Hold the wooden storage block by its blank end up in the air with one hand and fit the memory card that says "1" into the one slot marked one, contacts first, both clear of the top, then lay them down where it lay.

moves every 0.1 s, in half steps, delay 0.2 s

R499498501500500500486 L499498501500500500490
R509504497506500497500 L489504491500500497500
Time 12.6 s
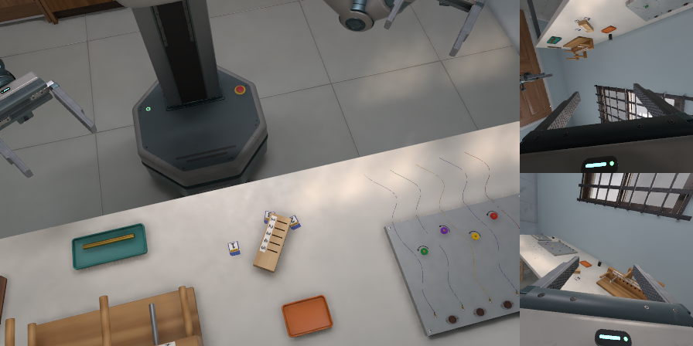C564 R410675348573507432433488426128e283675427 L581666405451507413587504452128e572729492

R526514492514502494486 L475512474499500493480
R543524486530504487500 L455526452496502479500
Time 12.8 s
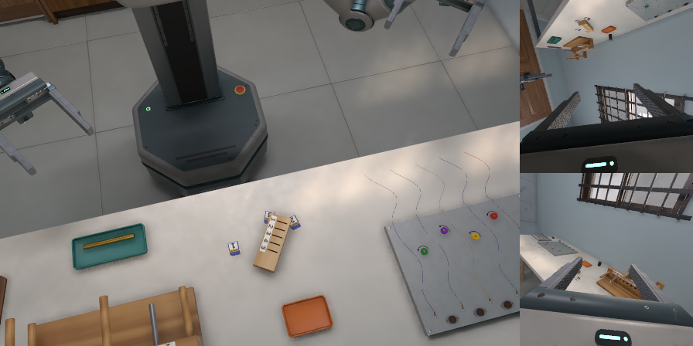C564 R410675347573507432433488426114e283675427 L581666404451507413587504452118e572729491

R551530483547506482485 L440536433493504459490
R551532483561510476500 L428544422489508438500
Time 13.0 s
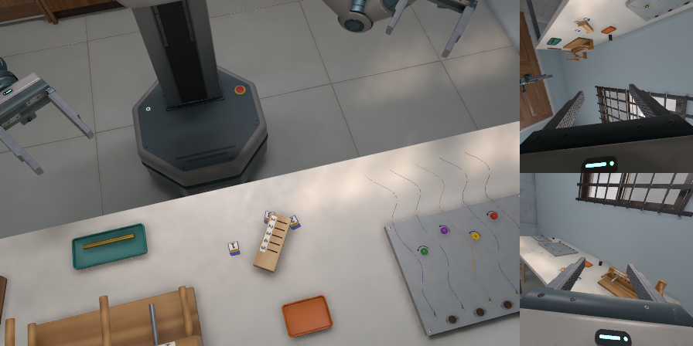C564 R413677346573510432432495427099e285678423 L578667401452509413587500451108e571730490

R550532485571512472486 L424548417486510421490
R551532486575516471500 L424550418484516409500e503490458
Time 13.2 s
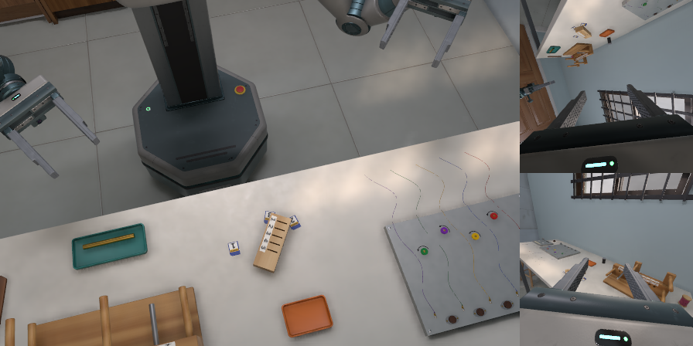C564 R418679344572516432431511429084e290682417 L573671395452514414585486450098e570730488

R551534486575520471486 L424552418485520405490e509482455
R551534486575524471500 L424552418486524404500e514474452
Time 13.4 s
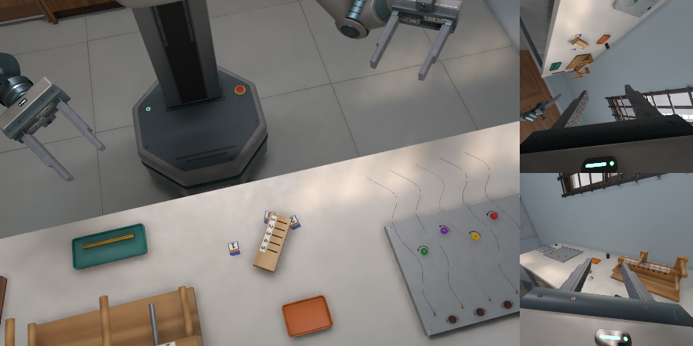C564 R422682343571524434430531436071e294685411 L567675387453522415577464448088e570730485

R550532488575528471485 L424552417486528404490e519468451
R548532489574530472500 L424550417488534405500e519462445
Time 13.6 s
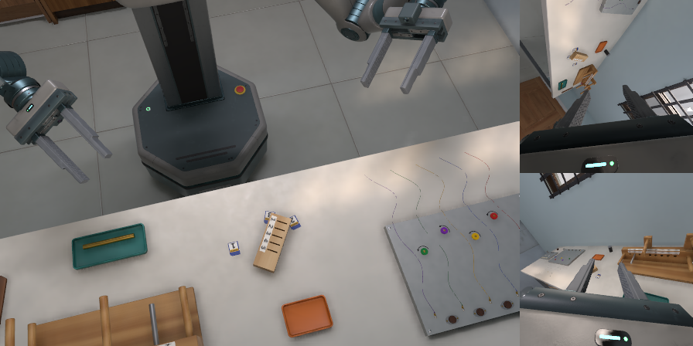C564 R426685341569532435429549449057e301688405 L560680380455531416561443445078e571728481

R548532489574534475500 L426550419489538407500e519456436
R548532486572536476500 L426550419491542408500e516452428
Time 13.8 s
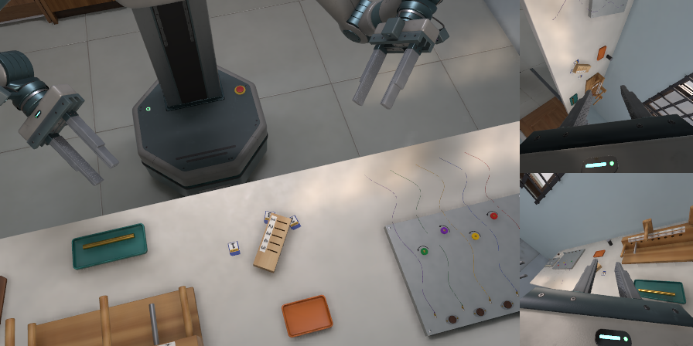C564 R430688340567540438431564467042e308692399 L554684373457540419539428443068e573725477

R548530486571540475500 L426552419491546411500e510452419
R547530488569542476500 L426550419492550412500e503450412
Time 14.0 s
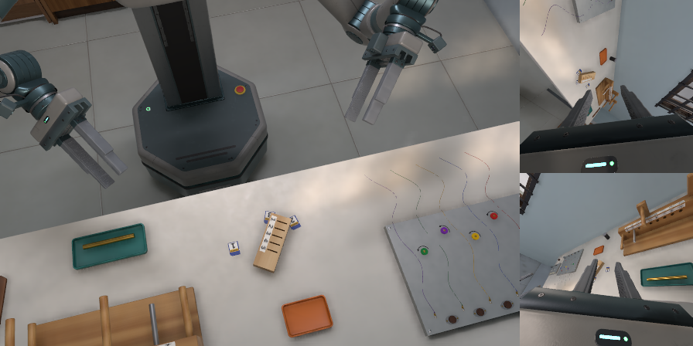C564 R434691339564549440433573488042e315694393 L548688366460549423513419442068e574721471

R547530488568546478500 L426550419495554415500e496448405
R547530488567550479500 L424548420496556417500e486446398
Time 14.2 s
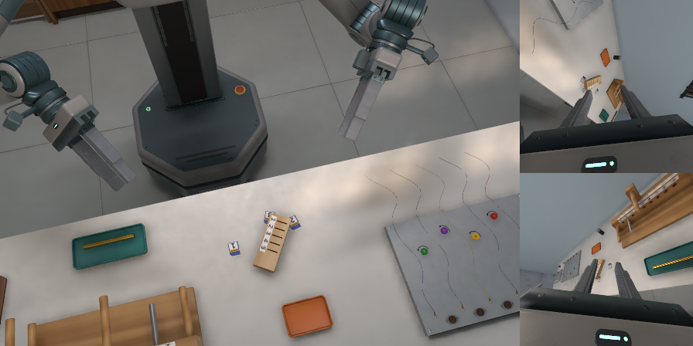C564 R437693338562554443437577505042e320695391 L544692361462555426492418443068e574719468

R547530488564552482500 L426548422496560419500e479446394
R547532488562554483500 L426548422499564422500e471444391
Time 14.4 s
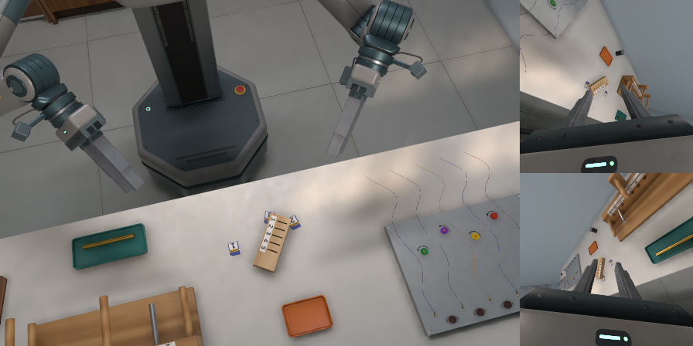C564 R441695337558561446444578528042e328697386 L538696354466563431464423448068e575715461

R545530489561556485500 L427548420502566425500e461442389
R545530489559560486500 L427548420503570426500e453438387
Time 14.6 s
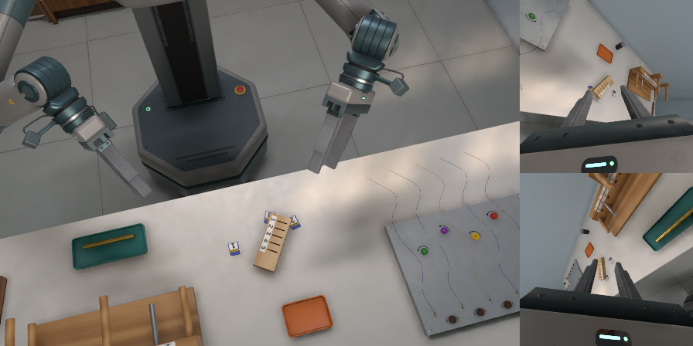C564 R446699335553569451456572555042e341700381 L530701346470572437434437459068e572709448

R545528489558562488500 L427546420505572431500e443438388
R545528489555564490500e606496471 L427548420507576434500
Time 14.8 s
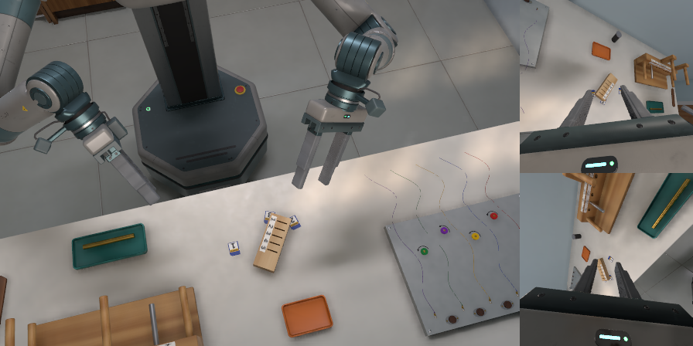C564 R449701334548576456470562572042e350700378 L524705339474578443416453473068e569704439

R545528489554566492500e586470468 L428550422509576438500
R545528489551568495500e568452466 L430560423510572445500
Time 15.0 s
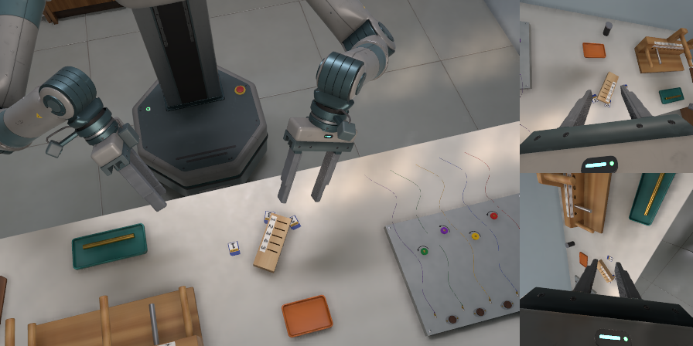C564 R453704333543581460485550586042e359700376 L519709332478584450405470491068e564699430

R542528489550570496500e561436465 L433570426510564453500
R545526489542566497500e562446472 L447578437509548466500
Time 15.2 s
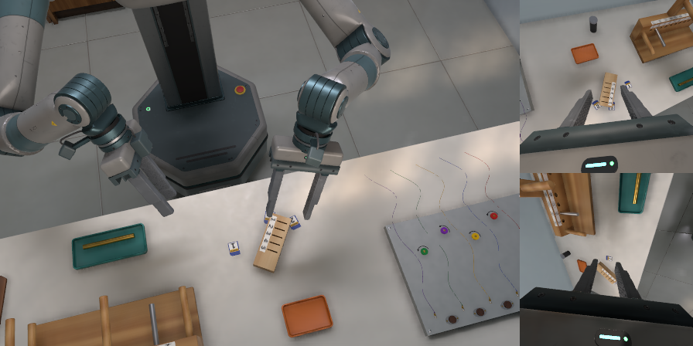C564 R457707332537586466503536593042e365697373 L513714326483589457402486511068e558694422

R544526488535558499500e558448476 L465580456504530479500
R544522488525544500500e552458482 L482572473
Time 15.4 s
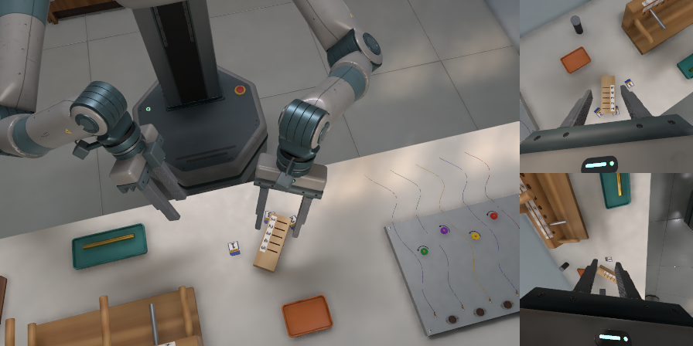C564 R461709331532590471522523595042e370692370 L508721320486592463404496526068e552692416

R537518489516528502500 L492558486
R527512493508514500500 L496538493
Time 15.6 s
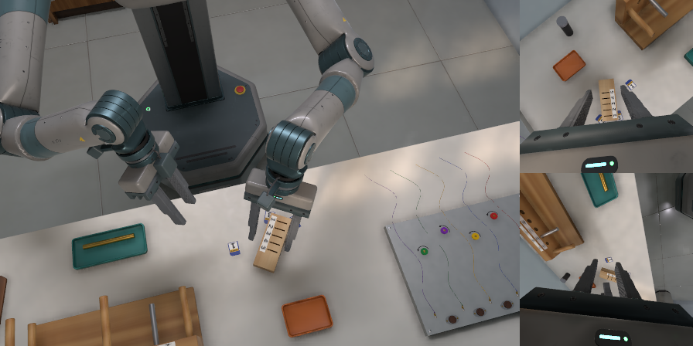C564 R465711330528593474535515592042e374688369 L506727317488593464405500532068e548693414

R516506496
hold
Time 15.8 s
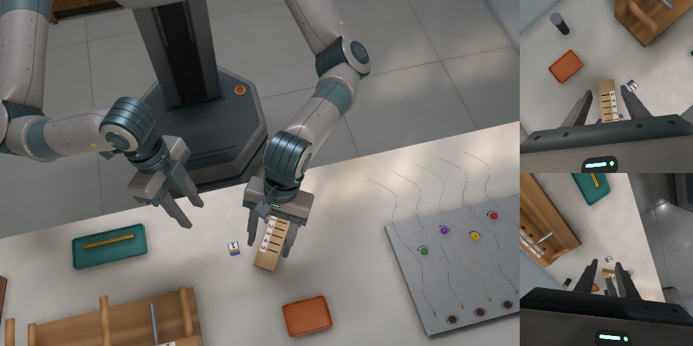C564 R467713329526594476540512591042e377687368 L506731316488593464405500532068e548694414

hold
hold
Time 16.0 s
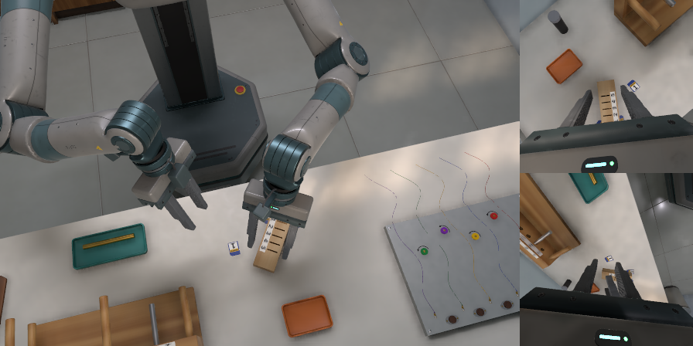C564 R468713328526594477541511591042e378687368 L505732316488592464405500532068e548694414

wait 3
R499496504 L499496504
hold
hold
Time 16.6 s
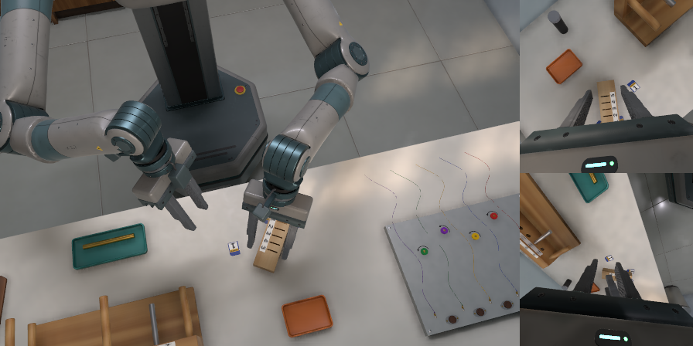C564 R468713328526594476541512591042e378687368 L505732316488592464405500532068e547695414

L500496503
hold
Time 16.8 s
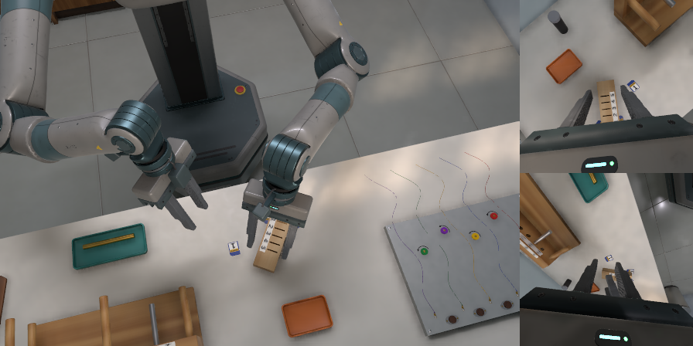C564 R468713329526594476541512591042e378687368 L505732316488592464405500532068e548695414

hold
L497512497
L496528493
L494546489
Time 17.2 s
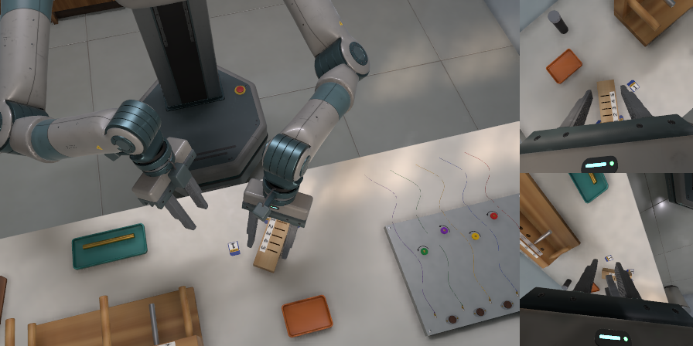C564 R468713329526594476541512591042e378687368 L505732316488592464405500532068e548695414

L494552486501500501500
L494550486e489502494
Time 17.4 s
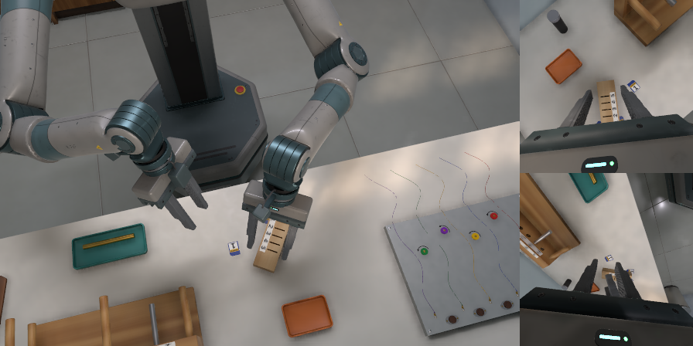C564 R468713329526594476541512591042e378687368 L505734315488592464405500532068e547696414

L496542490e493496493
L499526493
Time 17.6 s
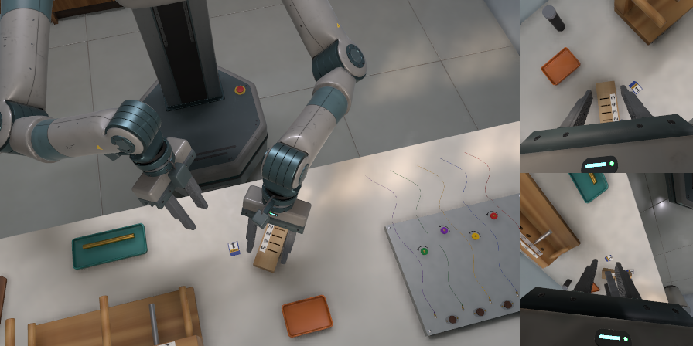C564 R468713329526594476541512591042e378687368 L505738314488593464405500532068e546696414

L499516496
hold
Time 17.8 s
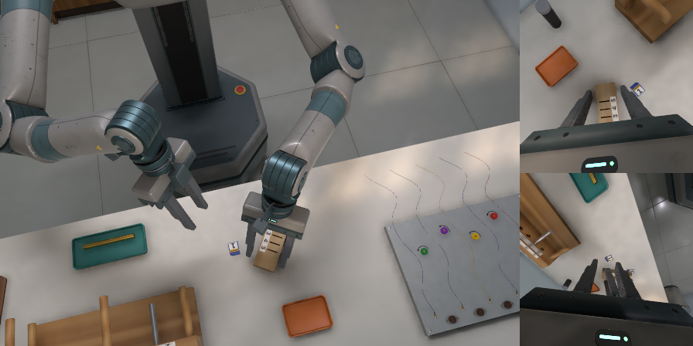C564 R468713329526594476541512591042e378687368 L504743313487593465405499532068e546696414

hold
hold
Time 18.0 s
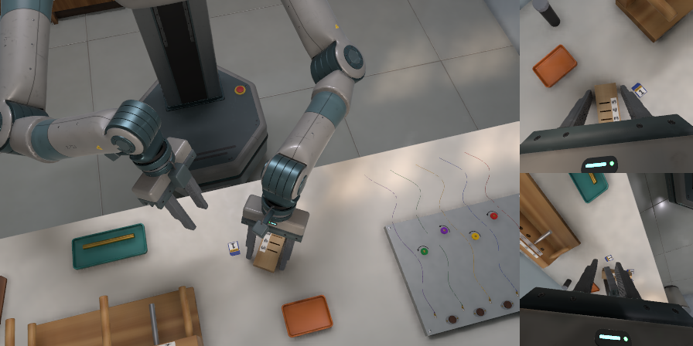C564 R468713329526594476541512591042e378687368 L504744312487593465405499532068e545696414

L499498501500502500460
L499498501500502500460
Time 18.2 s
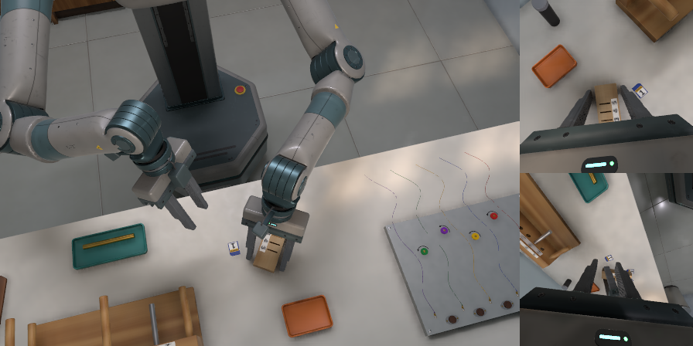C564 R468713329526594476541512591042e378687368 L504744312487593465405499532068e545696414

L499498501500500500460
L500498503500500500490
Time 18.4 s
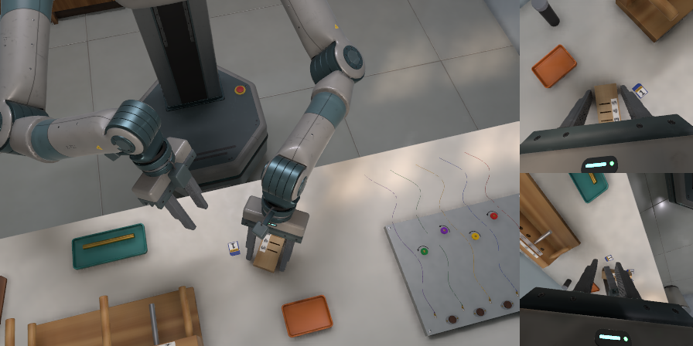C564 R468713329526594476541512591042e378687368 L504744312487593465406499533050e545696414

L500498503500500500490
L500498503500500500490
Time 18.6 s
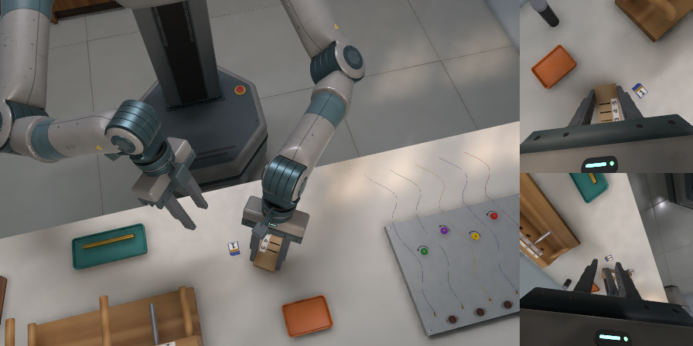C564 R468713329526594476541512591042e378687368 L504744312487593465406499533049e545696414

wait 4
R507502499503506500500 L500480503
R516508496506512500500 L500464503500498500500
R523512494510520501500 L504442504504488501500
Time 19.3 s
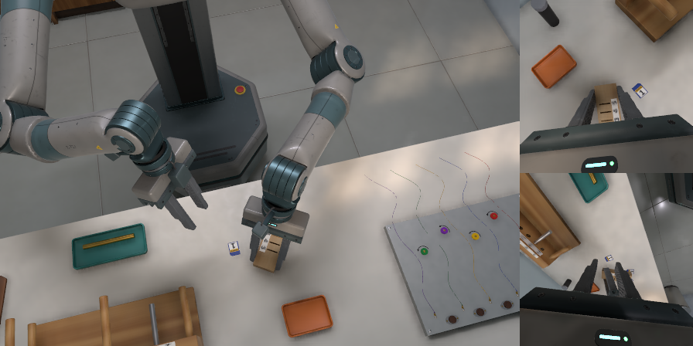C564 R468713329526594476541512591042e378687368 L504744312487593465406499533049e545696414

R525512495513528501500 L511434506508474503500
R528514495517534503500 L523432509514458506500
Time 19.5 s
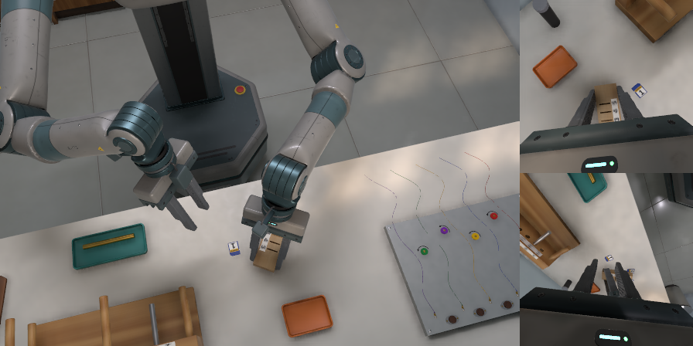C564 R470714328525594477544510589042e381687368 L504741312487593465405499532049e546694413

R528514495518538504500 L532440510517444509500
R528516495518540504500 L542446512518436507500e486466480
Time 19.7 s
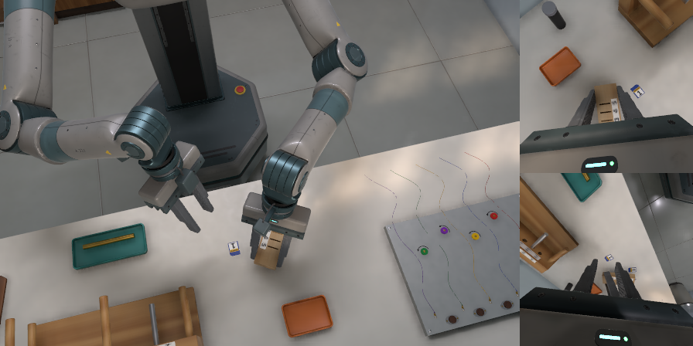C564 R472715327523595479551507586042e385686368 L505736312489593466403497525049e546691412

R528516495518540504500e559478500 L548452514518432507500e485472482
R528518495517542506500e555468499 L552456516516432504500
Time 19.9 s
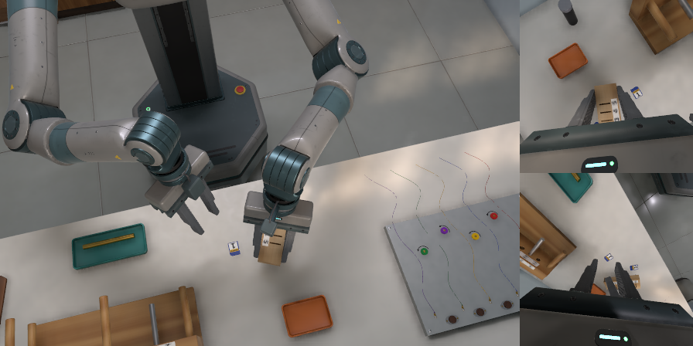C564 R474716327519597482560503580042e391686368 L508731313492595469401494508049e545688410

R527518493516542507500e555468502 L554460517516430504500
R525520495514542506500e559474503 L556462517514430503500
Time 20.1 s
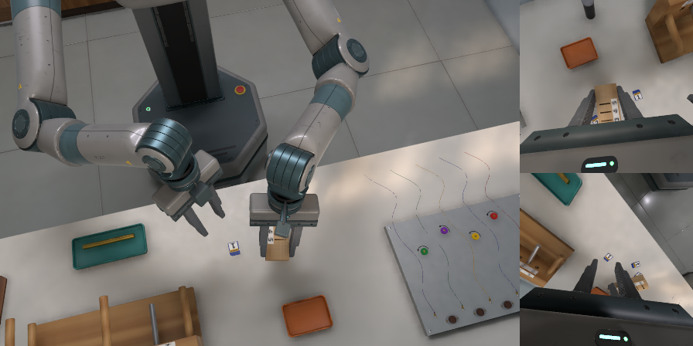C564 R477718326516598486569499573042e395683368 L513728314495596472401492489049e545686409

R523522494514542506500 L559462517513430501500
R520524494513542507500 L559464517511430500500
